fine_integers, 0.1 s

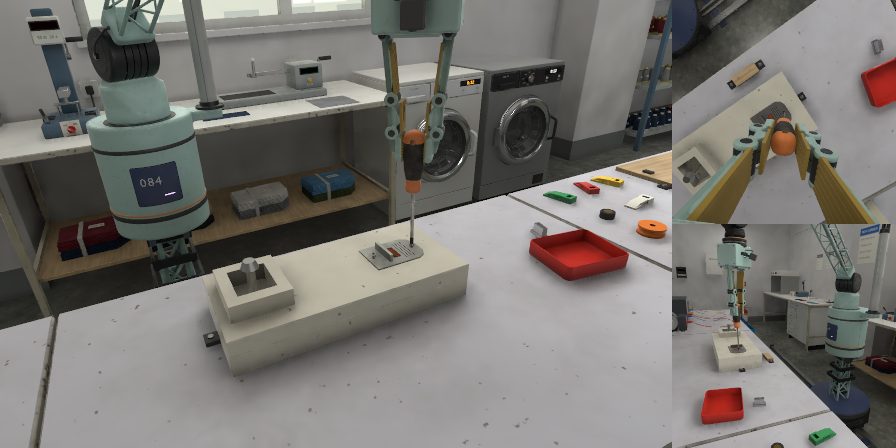R 884 365 249, 0 0 -100, 67 74 0, 31. Camera 1455 -29 461, -82 36 -45, 43 90 -5
88390,36457,24921,-11219,-29327,-10,3087

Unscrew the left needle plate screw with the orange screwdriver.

88421,36552,24821,-5822,-30854,-6,132
